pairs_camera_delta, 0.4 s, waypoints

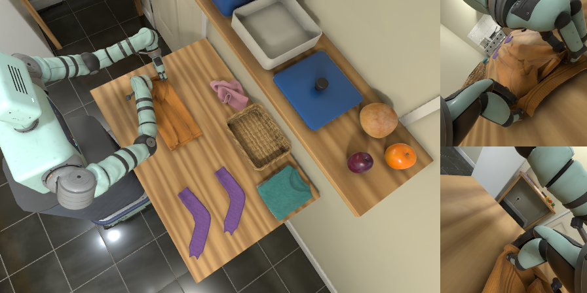R -412 -289 1335, -8 30 95, -49 -84 22, 0, tips 12 38 102, 16 49 105, 3 46 104. L -301 -358 1366, -3 38 93, -53 -79 31, 6, tips 15 -32 102, 17 -50 104, 3 -52 103. Base. Camera 1221, 8 -31 -95

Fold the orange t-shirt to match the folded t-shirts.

R: position x=+0 y=+0 z=+2 rotation rx=-0.1 ry=+0.0 rz=+0.0 thumb thumb_x=+4 thumb_y=+19 thumb_z=-10 index index_x=+0 index_y=-20 index_z=-9 middle middle_x=+1 middle_y=-7 middle_z=-3 | L: position x=+2 y=+5 z=+3 rotation rx=+0.0 ry=-0.3 rz=+0.0 grip=-6 thumb thumb_x=+1 thumb_y=-20 thumb_z=-8 index index_x=+0 index_y=+13 index_z=-5 middle middle_x=+1 middle_y=+7 middle_z=-2 | base forward=+0 left=+0 turn_left=+0.0
